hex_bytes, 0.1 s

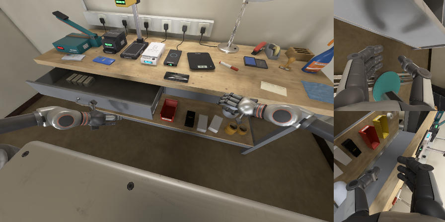R 304 457 384, -54 52 66, -52 -82 22, 40, tips 0 -32 145, 23 26 146, 0 26 146, -23 26 146. L -292 541 342, 51 73 45, 86 -49 -16, 35, tips 0 30 145, 23 -23 147, 0 -23 147, -23 -23 147. Camera 589, 0 80 59, 100 0 0

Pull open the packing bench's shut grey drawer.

7F27757DE79D78F87EAFC8008008008008127FC8008127FC8008127FC7E07D084B7F180F7FDCCF80085A8328007A180B8007A180B8007A180B
